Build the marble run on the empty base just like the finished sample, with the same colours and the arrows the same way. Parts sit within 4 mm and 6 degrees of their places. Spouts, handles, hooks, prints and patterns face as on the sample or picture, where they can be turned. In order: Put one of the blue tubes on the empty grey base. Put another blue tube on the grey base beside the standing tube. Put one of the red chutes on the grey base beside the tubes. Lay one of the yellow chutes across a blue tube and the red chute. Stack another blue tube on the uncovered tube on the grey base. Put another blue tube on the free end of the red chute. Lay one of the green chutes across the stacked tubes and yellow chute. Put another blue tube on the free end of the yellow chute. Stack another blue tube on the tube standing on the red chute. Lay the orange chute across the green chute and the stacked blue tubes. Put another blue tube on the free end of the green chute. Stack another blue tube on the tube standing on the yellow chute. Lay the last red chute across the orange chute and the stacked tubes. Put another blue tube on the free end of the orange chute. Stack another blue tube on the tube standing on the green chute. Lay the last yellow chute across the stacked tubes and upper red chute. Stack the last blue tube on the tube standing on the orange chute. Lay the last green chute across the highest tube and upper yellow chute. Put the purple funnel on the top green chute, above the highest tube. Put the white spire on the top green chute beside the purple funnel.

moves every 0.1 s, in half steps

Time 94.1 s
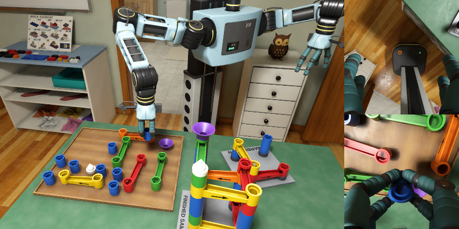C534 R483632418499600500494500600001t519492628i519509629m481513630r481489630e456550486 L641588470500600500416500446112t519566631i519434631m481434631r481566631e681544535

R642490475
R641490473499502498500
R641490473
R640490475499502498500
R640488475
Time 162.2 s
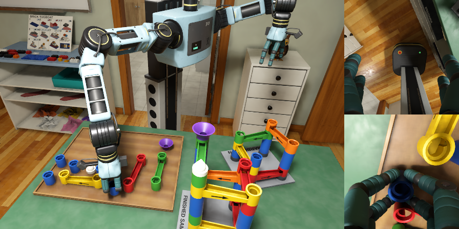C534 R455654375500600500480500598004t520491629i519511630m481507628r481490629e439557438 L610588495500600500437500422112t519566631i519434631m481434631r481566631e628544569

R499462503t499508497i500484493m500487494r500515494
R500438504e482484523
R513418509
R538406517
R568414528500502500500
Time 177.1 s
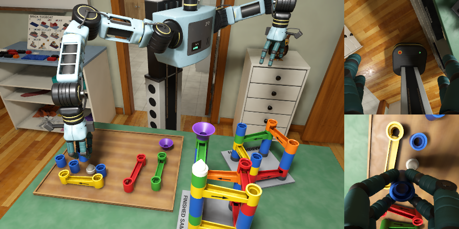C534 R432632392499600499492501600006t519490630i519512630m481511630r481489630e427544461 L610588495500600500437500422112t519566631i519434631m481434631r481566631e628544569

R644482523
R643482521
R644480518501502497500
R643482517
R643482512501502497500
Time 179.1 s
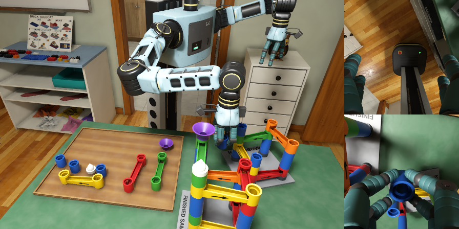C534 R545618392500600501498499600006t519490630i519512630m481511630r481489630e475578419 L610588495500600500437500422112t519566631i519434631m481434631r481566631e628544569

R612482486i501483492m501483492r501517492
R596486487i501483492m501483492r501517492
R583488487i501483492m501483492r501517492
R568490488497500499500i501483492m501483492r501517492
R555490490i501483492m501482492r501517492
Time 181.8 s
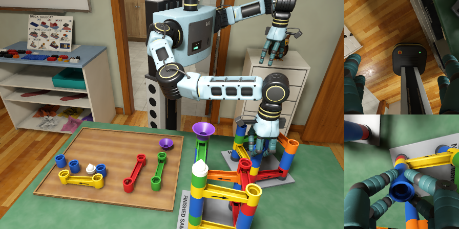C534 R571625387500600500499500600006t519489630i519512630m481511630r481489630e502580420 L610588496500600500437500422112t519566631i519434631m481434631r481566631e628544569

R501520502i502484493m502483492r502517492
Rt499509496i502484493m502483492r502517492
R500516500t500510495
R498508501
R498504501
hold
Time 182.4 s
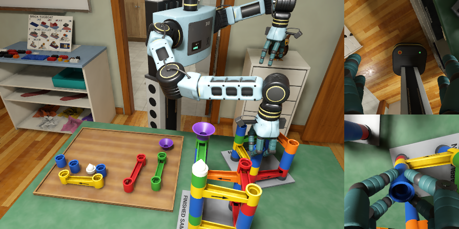C534 R571625387500600500499500600006t519489630i519511630m481511630r481489630e503580420 L610588496500600500437500422112t519566631i519434631m481434631r481566631e628544569

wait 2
R498504501t500508497i500488495m500487494r500513494
R498502501t500503499i500496498m500496498r500505498
Rt500499500i500501500m500501500r500499500
R499500503t500497500i500503500m500503500r500497500
Rt500495500i500505500m500504500r500495500
R499496503t500497500i500502500m500502500
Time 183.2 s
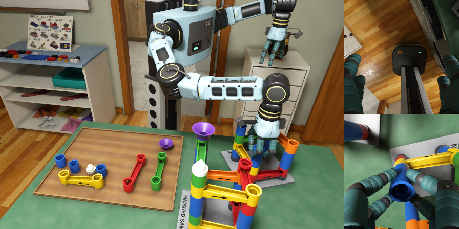C534 R571625387500600500499500600013t519486630i519515630m481514630r481486630e503580420 L610588495500600500437500422112t519566631i519434631m481434631r481566631e628544569

R498486501t499491500i500509500m500509500r500490500
R497470504t499492501i500507501m500508501r500492501
R491450509500502500500t499481501i500518501m500519501r500482501
R480436519t500494501i500506501m500507501r500493501
R451444541500504500500t500485500i500515500m500516500r500485500
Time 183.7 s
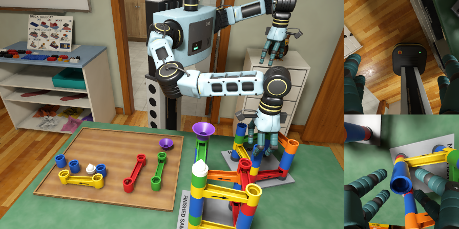C534 R570619388500600500500500600042t519470631i519529631m481528631r481472632e501578420 L610588495500600500437500422112t519566631i519434631m481434631r481566631e628544569

R422462562500506500500t500496500i500505500m500505500r500495500
R395484576500508500500t500485500i500516500m500516500r500484500
R379498580500510500500t500496500i500505500m500505500r500495500
R372516575503510501500t500486500i500515500m500515500r500485500
R371532568503510501500t500495500i500506500m500506500r500494500
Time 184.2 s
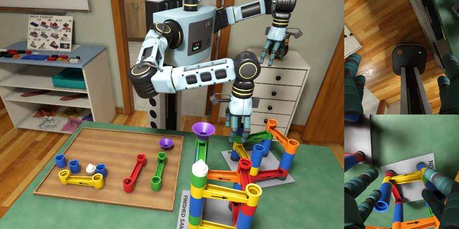C534 R551615400501600498505501600066t519458631i519541631m481541632r481459632e478578419 L610588495500600500437500422112t519566631i519434631m481434631r481566631e628544569

R370544558504510503500t500484500i500516500m500516500r500484500
R370550549504510503500t500494499i500506499m500506499r500494499
R366552537504510503500t500485499i500516499m500516499r500484499
R363552527503510501500t500494499i500508499m500508499r500492499
R361552515503510501500t500484498i500517497m500517497r500483497
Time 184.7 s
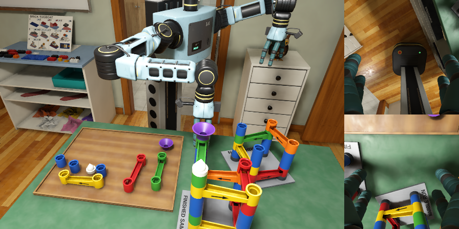C534 R525625409500600499512501599101t519441631i519558631m481558631r481442632e450565428 L610588495500600500437500422112t519566631i519434631m481434631r481566631e628544569

R362552503501510502500t500496501i500505500m500505500r500495500
R362552490501510502500t500486495i500515495m500515495r500485495
R366550479500510500500t500498500i500503500m500503500r500497500
R367548469500510500500t500487492i500514492m500514492r500486492e468450552
R375546463500510500500t500489492i500512492m500512492r500488492
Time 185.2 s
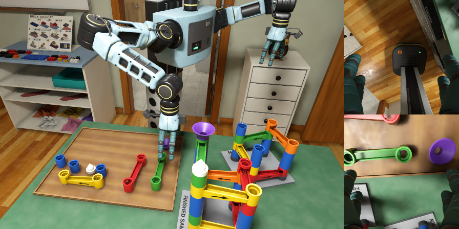C534 R498636407501600500519500598112t519428628i519571628m481571628r481429628e438547442 L610588495500600500437500422112t519566631i519434631m481434631r481566631e628544569

R384542458498508501500t500490493i500511493
R395538457499508503500
R411532458
R425526462498506501500
R439520468
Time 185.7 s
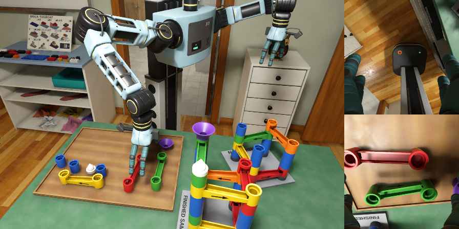C534 R477644398500600501524499597112t519418621i519582621m481582621r481418621e436545445 L610588495500600500437500422112t519566631i519434631m481434631r481566631e628544569

R451516474498504501500
R465512480
R476508488
R486504494
hold
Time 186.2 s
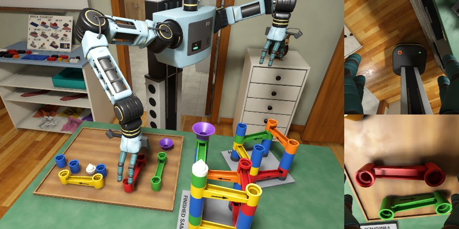C534 R470646393500600500525500597112t519418621i519582621m481582621r481418621e436545445 L610588495500600500437500422112t519566631i519434631m481434631r481566631e628544569

hold
hold
R500502500
R500508500
R500518500
R500528500
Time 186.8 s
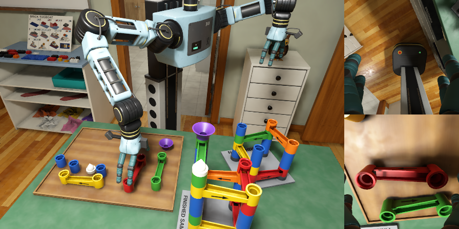C534 R470648393500600500525500597112t519418621i519582621m481582621r481418621e437546444 L610588495500600500437500422112t519566631i519434631m481434631r481566631e628544569

R501530502
R499530503t500506505i500495504m500494505r500506504
R499522503t500512508i500489507m500488508r500512507
R501516502t500512508r500511508
Rt500507504m500493504r500507505
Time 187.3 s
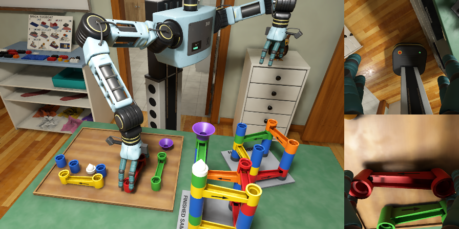C534 R470653393500600500525500597112t519426627i519576626m481576626r481425626e438548442 L610588495500600500437500422112t519566631i519434631m481434631r481566631e628544569

Rt500503501r500502501
R499504503t500506502i500490504m500490504r500507502
Rt500508503i500487505m500486505r500510503
Rr500510504
Rt499508503m500488505
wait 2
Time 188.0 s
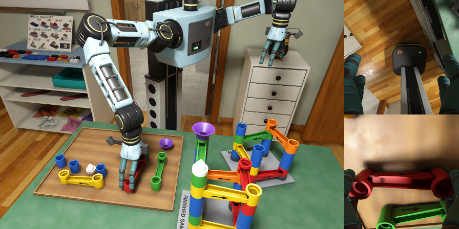C534 R470653393500600500525500597112t520428627i519574626m481574626r481425626e438549442 L610588496500600500437500422112t519566631i519434631m481434631r481566631e628544569

R499492503
R502480504
R507456505500496500500
R517430507500492500500e486478525
R534410514500482500500
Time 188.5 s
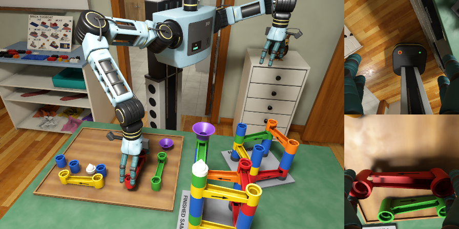C534 R472646393500600500523500597112t520428627i519574626m481573627r481425626e437546444 L610588495500600500437500422112t519566631i519434631m481434631r481566631e628544569

R554400517500474500500
R572412522500464500500
R586430523500456500500
R593446524500452500500
R598456524500450500500
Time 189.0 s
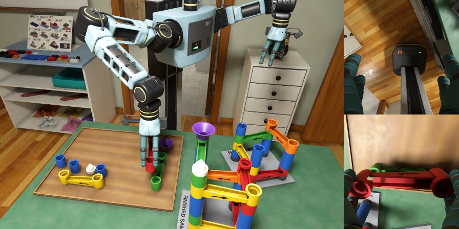C534 R487631397499600500496500600112t520428627i519574626m481573627r481425626e436544446 L610588495500600500437500422112t519566631i519434631m481434631r481566631e628544569

R600458523500450500500
R599460521500450500500
R599460517500450500500
R598460515501450497500
R599460513501450497500
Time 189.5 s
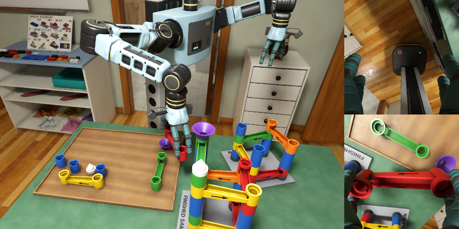C534 R507623400499600500462500592112t520428627i519574626m481573627r481425626e441551438 L610588495500600500437500422112t519566631i519434631m481434631r481566631e628543569

R598460511499452498500
R598460508500452500500
R598460506500452500500
R598460502500450500500
R598460502499450498500
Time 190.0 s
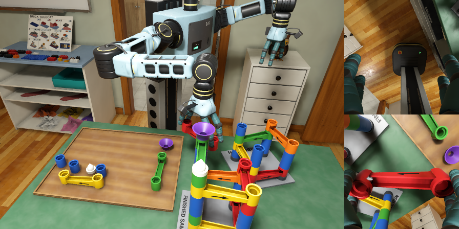C534 R527615401499600500433499574112t520428627i519573626m481573627r481425626e453566427 L610588495500600500437500422112t519566631i519434631m481434631r481566631e628543569

R597462500499450498500
R597462497499450498500
R598464495500450500500e612534469
R598470495498450501500e608510474
R599478492497452499500e602492479
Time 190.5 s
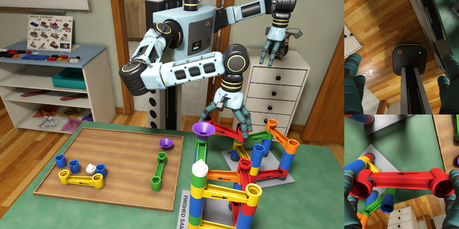C534 R546609400499600501412499547112t520428627i519573626m481573627r481425626e474577420 L610588495500600500437500422112t519566631i519434631m481434631r481566631e628543569

R597484488497452499500e596480485
R596490485499450498500e594476490
R594494481497450499500e597476496
R593498479497452499500
R590498479497454499500
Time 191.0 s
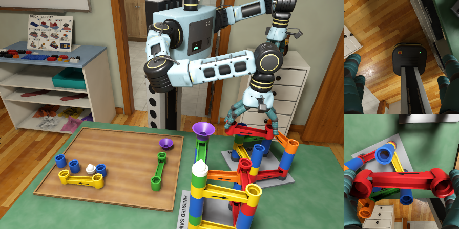C534 R566607396499600500401499514112t520428627i519573626m481573627r481425626e494573418 L610588495500600500437500422112t519566631i519434631m481434631r481566631e628543569

R584500480499458498500
R577500479499460498500
R566500480499466498500
R556500482498470496500
R546500485496476497500
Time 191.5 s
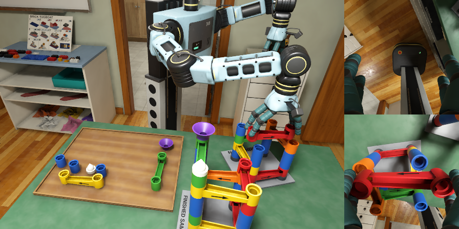C534 R580607392499600501401499488112t520429627i519573626m481573627r481425626e511570421 L610588495500600500437500422112t519566631i519434631m481434631r481566631e628543569

R537500488497480499500
R527498491497486499500
R517498494499490498500
R510498497
hold
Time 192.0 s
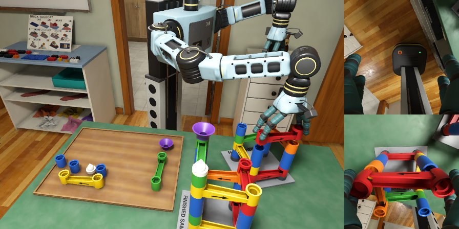C534 R585607390500600500402500480112t520429627i519573626m481573627r481425626e518567424 L610588496500600500437500422112t519566631i519434631m481434631r481566631e628543569

hold
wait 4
R495498503
hold
hold
hold
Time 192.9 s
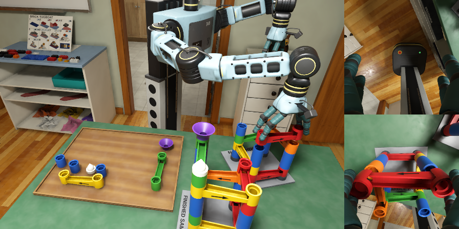C534 R585607390500600500402500480112t520429627i519573626m481573627r481425626e517568423 L610588495500600500437500422112t519566631i519434631m481434631r481566631e628543569

hold
R499504503
R500510504499500503500
R500518504
R500522504
R499522503
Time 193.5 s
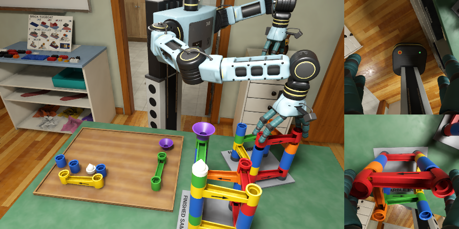C534 R585610390499600500402499480112t520429627i519573626m481573627r481425626e518568424 L610588495500600500437500422112t519566631i519434631m481434631r481566631e628543569

R497520504
R497518504
R497518504
R499518503
R498520501
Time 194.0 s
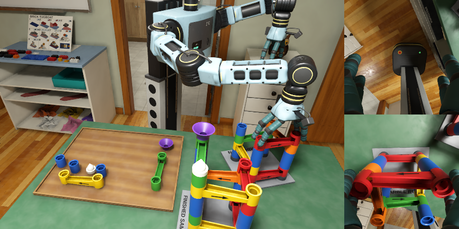C534 R585614390499600500402499480112t520428627i519574626m481574627r481425626e517570424 L610588496500600500437500422112t519566631i519434631m481434631r481566631e628543569

R498520501
R498520501
R498520501
Ri500489505r500511505
R498512501
R498506501
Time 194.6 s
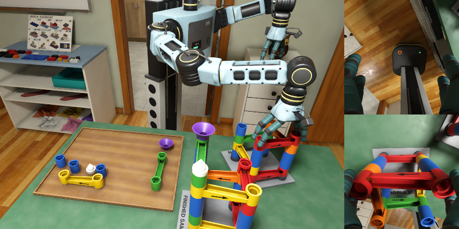C534 R585614390500600499402500480112t520428627i519574626m481574626r481424625e518570424 L610588496500600500437500422112t519566631i519434631m481434631r481566631e628544569

R498504501
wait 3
Rt499505502i500491504m500490504r500509504
R498504501t499498499i500498501m500498501r500502501
R498502501t499491495i500507496m500507496r500495497
Rt499489493i500509494m500509494r500493495
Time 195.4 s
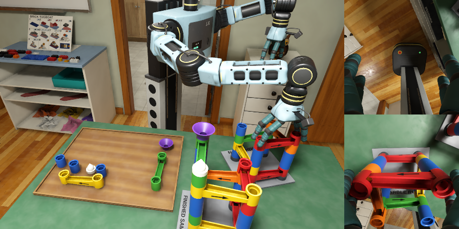C534 R585614390499600500402499480112t520426626i519575626m481575626r481423625e518570424 L610588496500600500437500422112t519566631i519434631m481434631r481566631e628544569

R499498503t499490493i500509493m500510493r500492495
R497494504t499495497i500506496m500506496
R496482505i500502498m500502498r500498498
R492470506t500499500i500501500r500500499
R479456511r500501500
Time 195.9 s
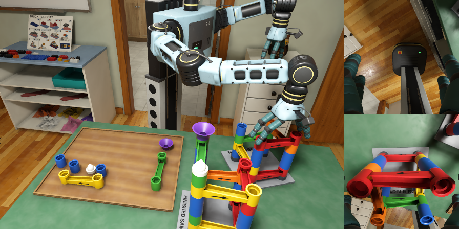C534 R585613390499600500402499480112t518416620i519583620m481583621r481417621e517570424 L610588496500600500437500422112t519566631i519434631m481434631r481566631e628543569

R461448520499504498500t500505503i500493504m500494504r500506504
R427462533501508497500t500511507i500488508m500487509r500513509
R396482547502510499500r500512508
R373506554502512499500t500513508i500488507m500488507r500512507
R363522557503514501500t500513505i500488505m500487504r500512504
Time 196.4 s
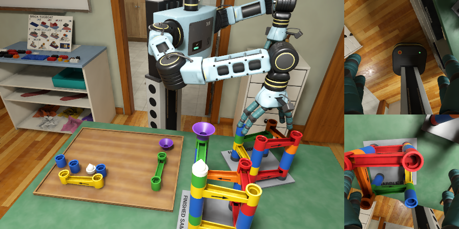C534 R571607396501600499401501484112t518428628i519572628m481570629r481430629e500571418 L610588496500600500437500422112t519566631i519434631m481434631r481566631e628543569

R359532554501516502500t500513503i500488503m500487502r500512502
R358534552502516504500t500511501i500490502m500489501r500511501
R359536550504514503500t500513500i500487500m500488500r500513500
R358538548504514503500t500512500i500488500m500488500r500512500
R359540545503514501500t500512500i500489500m500488500r500512500
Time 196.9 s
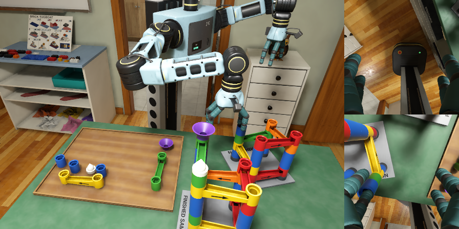C534 R544614406501600499400501494090t518448631i519554631m481553631r481447631e469572420 L610588495500600500437500422112t519566631i519434631m481434631r481566631e628544569

R358540543503514501500t500512500i500488500m500488500r500512500
R358542539503514501500t500512500i500488500m500488500r500512500
R357542537501516502500t500512500i500488500m500488500r500512500
R357542533501516502500t500512500i500488500m500488500r500512500
R356542531501516502500t500512500i500488500m500488500r500512500e409426603
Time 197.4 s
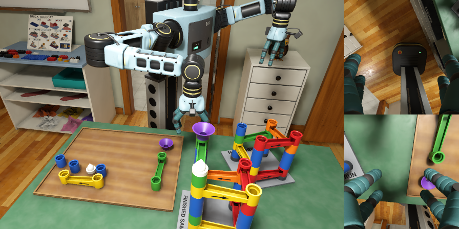C534 R515622413501600499400501504056t518466631i519538631m481536631r481464631e442558435 L610588495500600500437500422112t519566631i519434631m481434631r481566631e628544569

R356540526503514501500t500512500i500488500m500488500r500512500e423428609
R357540524503514501500t500505500i500488500m500489500r500511500e437438609
R358540521501514502500t500505500i500495500m500495500r500505500
R358540517501514502500i500494500m500496500r500504500
R357540515500514500500t500503499i500496499m500496499r500504499
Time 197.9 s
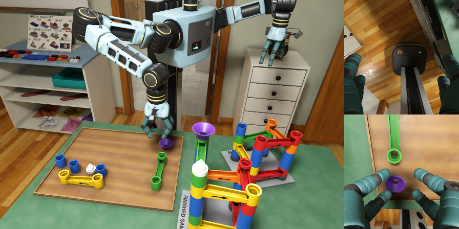C534 R487631417500600500401500514032t518477631i519525631m481523631r481476631e429545457 L610588495500600500437500422112t519566631i519434631m481434631r481566631e628544569

R355540511500514500500t500508498i500487497m500487497r500512497
R358540508498514501500t500501500i500498500m500499500r500501500e485480571
R361540506499514503500t500498501e487490558
R371538503499514503500t500496501
R382538502501512502500
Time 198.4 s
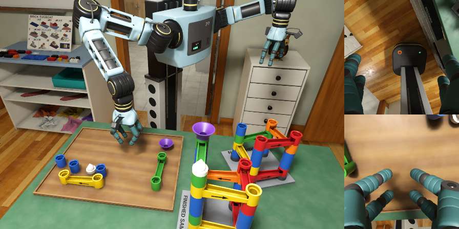C534 R459639418501600500403501524026t518479631i519520631m481520631r481480631e426540471 L610588495500600500437500422112t519566631i519434631m481434631r481566631e628544569

R399538500501510502500
R414538499499508503500
R430534500499506503500
R444530500498506501500
R460522500
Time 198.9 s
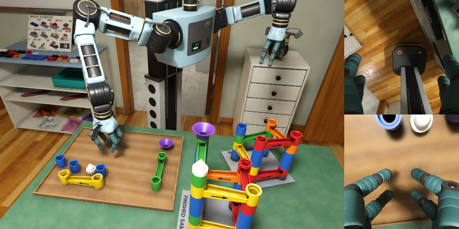C534 R442647417500600500404500529027t518478631i519521631m481521631r481479631e425542473 L610588495500600500437500422112t519566631i519434631m481434631r481566631e628544569

R473516500
R485508501
hold
hold
hold
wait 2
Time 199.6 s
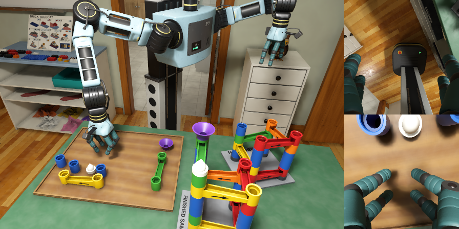C534 R438649417500600500405500530027t518478631i519521631m481521631r481479631e424543473 L610588495500600500437500422112t519566631i519434631m481434631r481566631e628544569

R502498504
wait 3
R501496502
R501488502e496496502 L499490503e500490500
R501474502e496480502 L499476503e500476500
R500456504e498460501 L500456504e500456500
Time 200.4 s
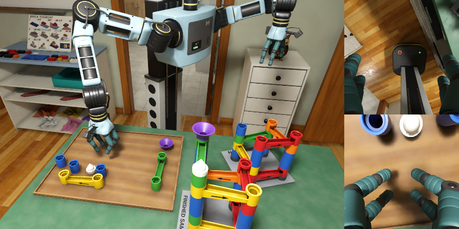C534 R438648417500600500405500530027t518478631i519521631m481521631r481479631e424542473 L610587495500600500437500422112t519566631i519434631m481434631r481566631e628542569

R500440504e499444503 L500440504e500444500
R499428503e500436504 L500428504e497436499
R499428503e500438504 L499430503e499436498
R499432503e501438502 L499434503e499438498
R499440503e500440500 L499440503e500440500
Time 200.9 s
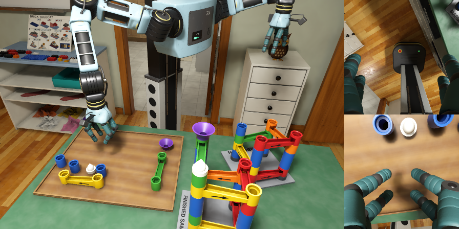C534 R438635417500600500405500530027t518478631i519521631m481521631r481479631e424530474 L610574495500600500437500422112t519566631i519434631m481434631r481566631e628531569

R499444503e500442496 L500444504e500442500
R499454503e500448491 L500454504e501446502
R499468503 L500470504
hold
hold
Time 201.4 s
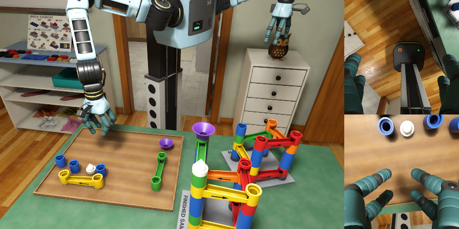C534 R438627417500600500405500530027t518478631i519521631m481521631r481479631e424521473 L610566495500600500437500422112t519566631i519434631m481434631r481566631e628521569

hold
hold
R495502498500504500500
R486508494500506500500
R470520481500512500500
R455530469500516500500 L499498503
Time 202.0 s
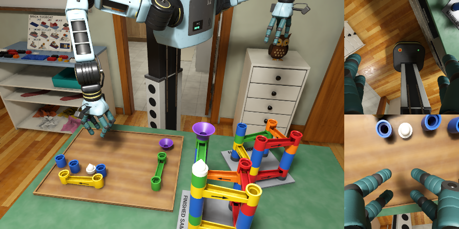C534 R437628416500600500406500533027t518478631i519521631m481521631r481479631e424522472 L610566495500600500437500422112t519566631i519434631m481434631r481566631e628521569

R441542459500524500500
R430548451500528500500
R427550450498528501500e501554454
R430548451499528503500e504556455
R438544458499524503500
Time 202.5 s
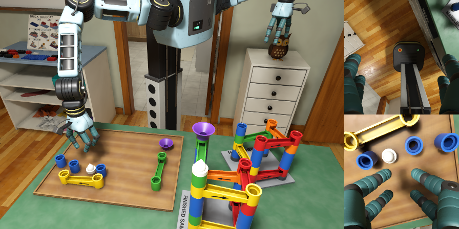C534 R424637406501600500413501549027t518478631i519521631m481521631r481479631e424532463 L610565495500600500437500422112t519566631i519434631m481434631r481566631e628521569

R445540463499520503500
R456534471498516501500
R467530479498512501500
R478522487498508501500
R485516492499506503500
